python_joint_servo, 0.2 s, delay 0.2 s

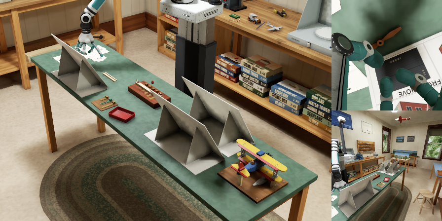R joints 34 67 72 5 37 -39, 605 -353 97, 10 0 -100, 99 3 10, 24, tips 0 -20 132, 112 -36 129, 12 16 132, -12 16 133, -109 -35 133. Torso joints 868. Base. Camera 2239 1965 1395, -61 -59 -53, -70 72 0
arm.servo_j([0.588, 1.167, 1.251, 0.085, 0.654, -0.685])
arm.gripper.move(0.024)
arm.move_thumb(0.000, -0.020, 0.132)
arm.move_index(0.112, -0.036, 0.129)
arm.move_middle(0.012, 0.016, 0.132)
arm.move_ring(-0.012, 0.016, 0.133)
arm.move_little(-0.109, -0.035, 0.133)
torso.move(0.868)
base.move(0.000, 0.000, 0.000)

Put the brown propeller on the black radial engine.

arm.servo_j([0.614, 1.262, 1.133, 0.063, 0.695, -0.648])
arm.move_ring(-0.013, 0.016, 0.132)
arm.move_little(-0.113, -0.037, 0.129)
